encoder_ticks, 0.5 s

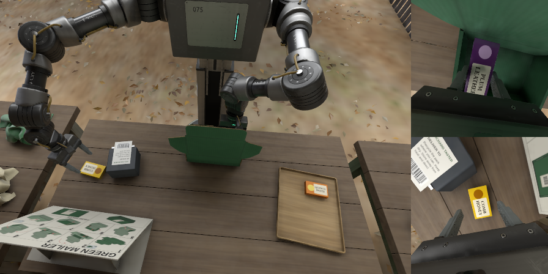R joints 90 52 -122 64 -53 27 -152, 554 -506 897, 4 26 -97, 99 -17 0, 78. L joints 92 4 -125 126 -67 -31 29, 387 101 896, 25 -1 -97, -1 -100 0, 49. Torso joints 810. Base. Camera 889 29 1690, -54 -4 -84, -9 100 1
3070,2643,655,2780,1447,2354,315,78,3094,2090,630,3487,1283,1695,2383,49,810,0,0,2048

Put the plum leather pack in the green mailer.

3070,2643,655,2780,1447,2354,315,78,2961,2118,607,3362,1330,1608,2242,45,811,0,0,2048
